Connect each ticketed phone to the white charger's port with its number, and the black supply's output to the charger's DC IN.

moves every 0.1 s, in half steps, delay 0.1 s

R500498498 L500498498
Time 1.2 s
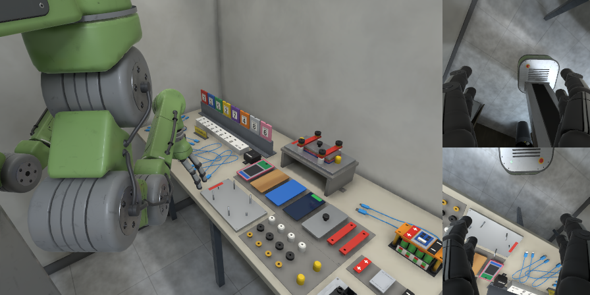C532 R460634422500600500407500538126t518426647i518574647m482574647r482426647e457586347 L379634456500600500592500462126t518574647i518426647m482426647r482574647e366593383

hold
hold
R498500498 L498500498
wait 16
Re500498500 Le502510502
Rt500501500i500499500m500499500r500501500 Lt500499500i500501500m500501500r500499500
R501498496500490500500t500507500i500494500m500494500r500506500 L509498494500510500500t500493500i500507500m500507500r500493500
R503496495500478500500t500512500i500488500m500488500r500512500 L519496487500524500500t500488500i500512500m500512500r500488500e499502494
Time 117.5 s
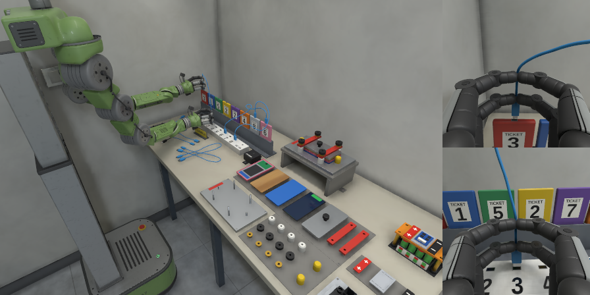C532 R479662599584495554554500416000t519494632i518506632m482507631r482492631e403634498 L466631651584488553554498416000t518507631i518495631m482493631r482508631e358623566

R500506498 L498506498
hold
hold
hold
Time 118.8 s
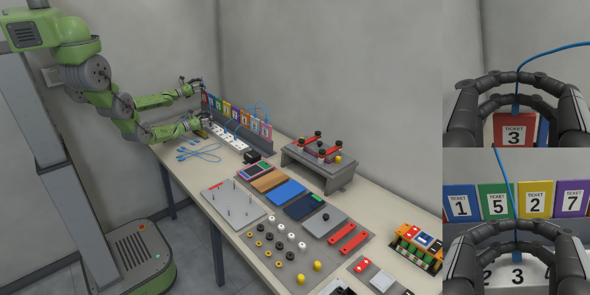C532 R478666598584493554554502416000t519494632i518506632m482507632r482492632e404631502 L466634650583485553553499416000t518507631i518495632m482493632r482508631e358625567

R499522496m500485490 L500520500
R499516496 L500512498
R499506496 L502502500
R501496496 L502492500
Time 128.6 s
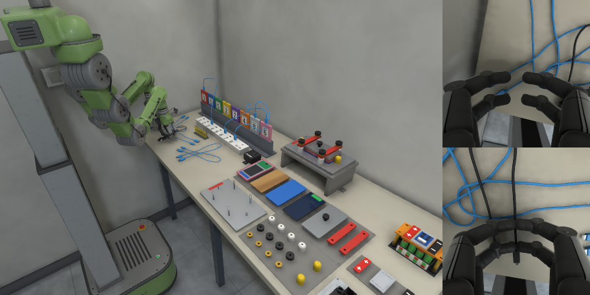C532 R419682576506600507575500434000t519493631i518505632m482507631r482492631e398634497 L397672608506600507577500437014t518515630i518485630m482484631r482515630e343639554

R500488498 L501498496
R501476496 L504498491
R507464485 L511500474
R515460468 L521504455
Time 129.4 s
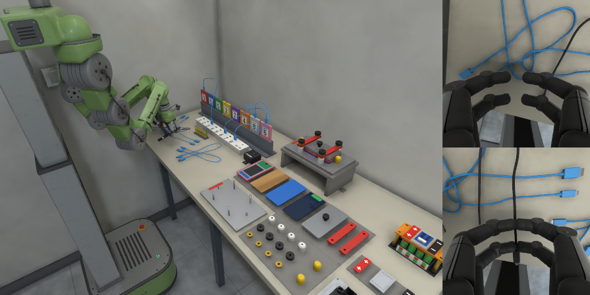C532 R425673563505600506575500434000t519493631i518505632m482507631r482492631e399636492 L405673593505600507577501437014t518515630i518485630m482484631r482515630e341637550

R538494422e497512454 L534508433e497482493
R527496448e496508471 L521504455e499486496
R511500474e496502487 L508502479
R504500491e500500498 L501500494
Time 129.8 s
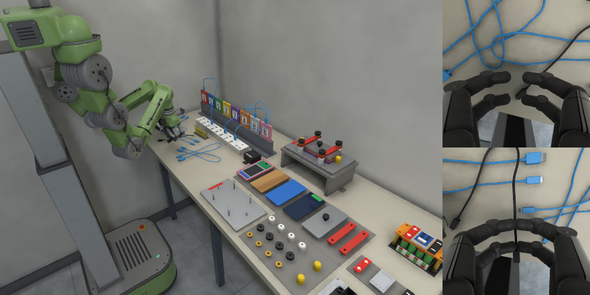C532 R433671549505600507575501434000t519493631i518505632m482507631r482492631e399639481 L411675581505600507577501437014t518515630i518485630m482484631r482515630e339634548

Re499498504
R498500500498500500500
hold
R498498498
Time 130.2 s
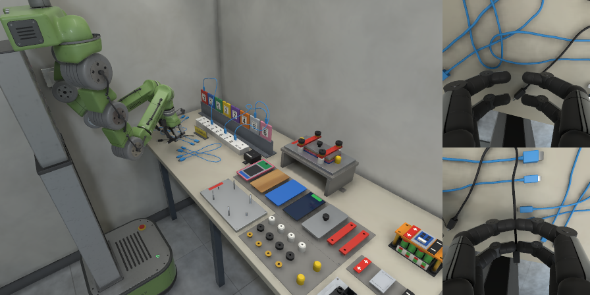C532 R433671549505600506575500434000t519493631i518505632m482507631r482492631e399639481 L411675581505600507577500437014t518515630i518485630m482484631r482515630e339633548

hold
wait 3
R500500500
hold
hold
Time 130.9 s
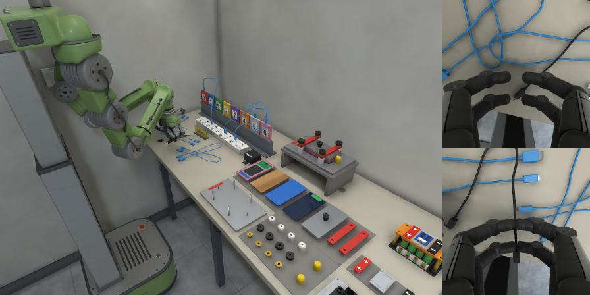C532 R433671549505600506575500434000t519493631i518505632m482507631r482492631e399639481 L411675581506600507577500437014t518515630i518485630m482484631r482515630e339633548

R498500498
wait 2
L504502491499520504500
L509504484499542506500
L516506473496570509500
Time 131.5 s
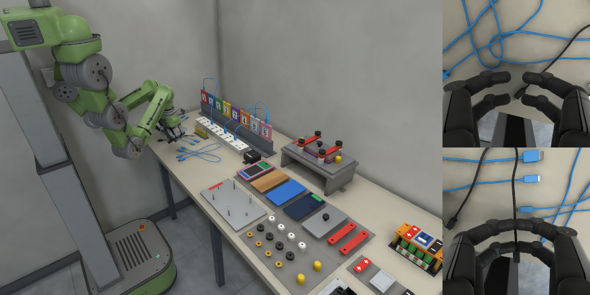C532 R433672549505600506575500434000t519493631i518505632m482507631r482492631e399639481 L411675580505600506574501433014t518515630i518485630m482484631r482515630e340633548

L517510467494584509500
L517520469492578509500
L513530478495560505500
L506540489498534502500
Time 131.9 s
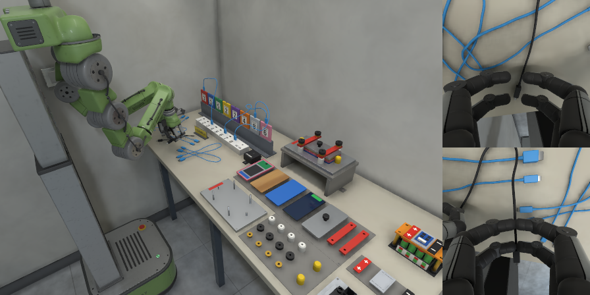C532 R433672549505600506575500434000t519493631i518505632m482507631r482492631e399639481 L415678575501600501531501405014t518515630i518485630m482484631r482515630e343633549

L501542494
L498534498
L498522500
L498510500
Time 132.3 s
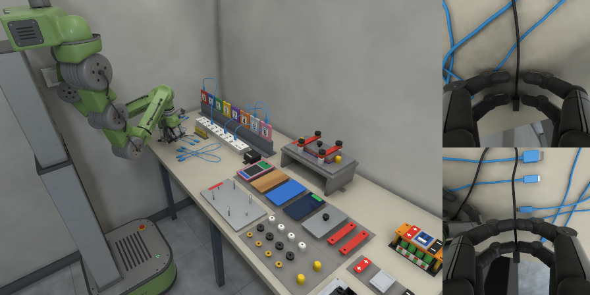C532 R433672549505600506575500434000t519493631i518505632m482507631r482492631e399639481 L415686573500600500517500401014t518515630i518485630m482484631r482515630e343635549

L498502498500500500500
L498500498
hold
Lt500497500i500503500m500503500r500497500
Lt500495500i500505500m500505500r500495500
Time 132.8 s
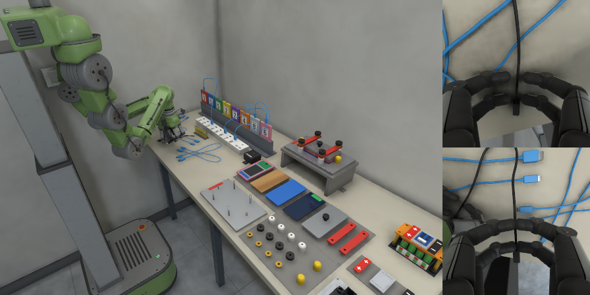C532 R433672549505600506575500434000t519493631i518505632m482507631r482492631e399639481 L415687573500600500517500401014t518515630i518485631m482484631r482515630e343635549

Lm500505500
Lt500496500i500505500m500505500r500495500
Lt500497500i500505500m500505500r500495500
Lt500497500i500505500m500505500r500495500
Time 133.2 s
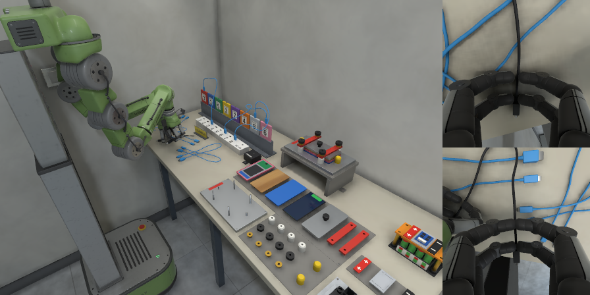C532 R433672549505600506575500434000t519493631i518505632m482507631r482492631e399639481 L415687573500600500517500401003t518509630i518491631m482490631r482510630e343635549

Lt500497500i500505500m500505500r500495500
Lt500496500i500505500m500500499r500500499
Lt500496500i500506500
Lt500495500
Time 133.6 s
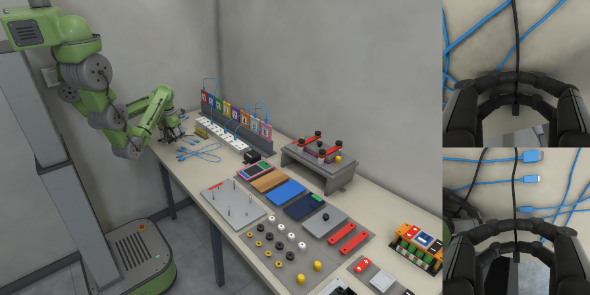C532 R433672549505600506575500434000t519493631i518505632m482507631r482492631e399639481 L415687573500600500517500401000t518507631i518494632m482491632r482509631e343635549

Lt500498498i500505497m500505498r500495498
Lt500495496i500508494m500508497r500492497
Lt500495495i500509493m500509496r500492496
Lt500494495i500510493m500509495r500491495
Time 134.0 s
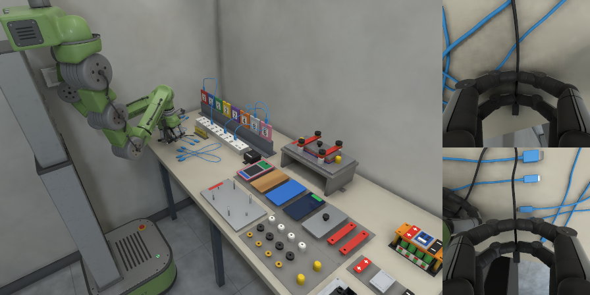C532 R433672549505600506575500434000t519493631i518505632m482507631r482492631e399639481 L415687573500600500517500401000t518507632i518494632m482492631r482508630e343635549

L498500498t500493495m500510495r500490495
L498498498i500511492m500511494
R500496498500502498500 L498494498t500492495i500512492r500489494
R507484493504506493500 L498484500t500492494i500513491m500512493r500488493
R515472489506512489500 L500468500t500491494i500514491m500513492r500487492
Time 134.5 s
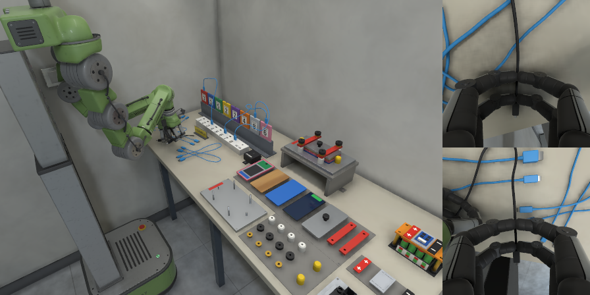C532 R433671549506600506575500434000t519493631i518505632m482507631r482492631e399639481 L415687573499600500517500401000t518507632i518494632m482493631r482508631e343635549

R526456483512520482500 L502444500503496496500i500514490r500486492
R535444478515526476500 L506422499506492491500
R541436478518530473500 L516402501513482478500
R542434476518530471500 L525390505517472467500m500514491
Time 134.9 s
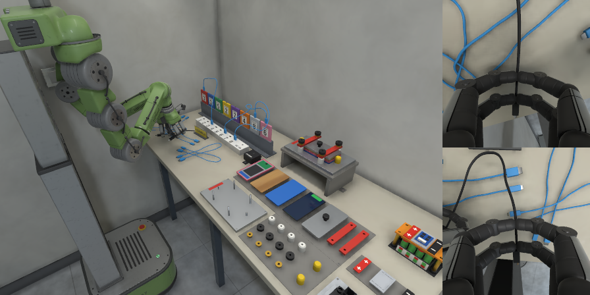C532 R438663546519598512566497425000t519493631i518505632m482507631r482492631e397639478 L416676573503600502519501402000t518507632i518494632m482493631r482508631e343633549

R546434477520530469500 L537384508519466455500
R550436475523528468500 L545384507523464446500
R562440476526522460500 L559400502526470440500
R575444474526516450500 L571418494529480436500
